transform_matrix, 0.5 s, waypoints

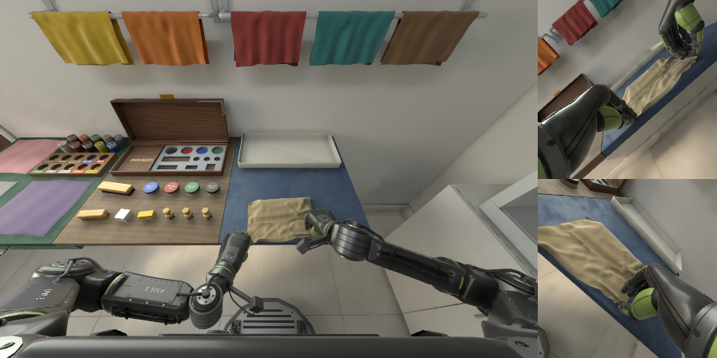R 368 -141 830, 7 2 -100, 97 21 7, 15, tips 15 31 124, 21 61 125, 4 62 125, -13 63 122, -28 64 109. L 326 68 827, 48 -12 -87, -84 23 -50, 0, tips 15 -47 124, 24 -49 125, 5 -46 125, -13 -47 122, -28 -49 109. Base. Head 0 49. Camera 99 0 1404, 66 0 -75, 0 -100 0
right matrix: -0.212 0.975 0.072 0.368 0.977 0.212 0.015 -0.141 0.000 0.073 -0.997 0.830; gripper: 0.015; thumb: 0.015 0.031 0.124; index: 0.021 0.061 0.125; middle: 0.004 0.062 0.125; ring: -0.013 0.063 0.122; little: -0.028 0.064 0.109
left matrix: -0.264 -0.836 0.482 0.326 -0.964 0.233 -0.124 0.068 -0.009 -0.497 -0.867 0.827; gripper: 0.000; thumb: 0.015 -0.047 0.124; index: 0.024 -0.049 0.125; middle: 0.005 -0.046 0.125; ring: -0.013 -0.047 0.122; little: -0.028 -0.049 0.109
base: 0.000 0.000 0.000
head: 0.002 0.850

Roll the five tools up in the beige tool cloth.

right gripper: 0.016; index: 0.021 0.060 0.125; ring: -0.012 0.063 0.122; little: -0.027 0.064 0.109
left matrix: -0.264 -0.836 0.482 0.326 -0.964 0.233 -0.124 0.068 -0.009 -0.497 -0.868 0.827; thumb: 0.017 -0.066 0.116; index: 0.020 -0.037 0.120; middle: 0.005 -0.041 0.122
